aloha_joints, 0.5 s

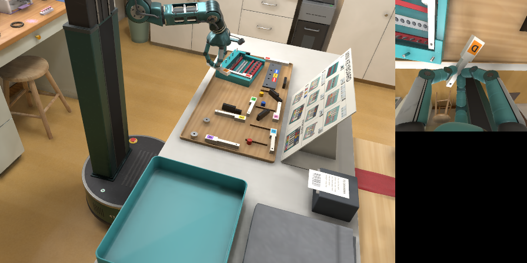R joints -17 -7 103 24 -70 134, 356 123 878, -3 -7 -100, -50 -86 7, 7, tips 0 -18 152, 8 5 148, -8 5 149. Torso joints 827. Base. Camera 542 -1119 1575, -14 74 -65, 97 24 7
[-0.305, -0.118, 1.805, 0.426, -1.224, 2.342, 0.05, 0.000, -0.018, 0.152, 0.008, 0.005, 0.148, -0.008, 0.005, 0.149, 0.827, 0.000, 0.000, 0.000]

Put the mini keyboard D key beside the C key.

[-0.424, -0.028, 1.712, 0.478, -1.284, 2.236, 0.00, 0.000, -0.002, 0.144, -0.001, -0.001, 0.142, 0.003, -0.001, 0.141, 0.827, 0.000, 0.000, 0.000]
